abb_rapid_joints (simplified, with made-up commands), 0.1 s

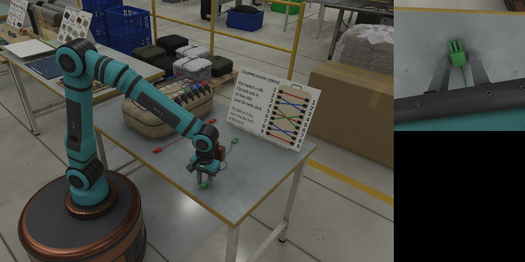R joints 43 6 115 0 59 -80, 503 -405 15, 0 0 -100, -61 79 0, 34. Camera 107 -1217 884, 34 76 -56, 91 -41 0
MoveAbsJ [42.5,5.8,115.4,0.1,58.7,-80.3], v10, fine, tool0;
g_MoveTo 33.9;

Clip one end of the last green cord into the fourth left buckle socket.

MoveAbsJ [42.6,5.9,115.4,0.1,58.7,-80.3], v10, fine, tool0;
g_MoveTo 0.0;
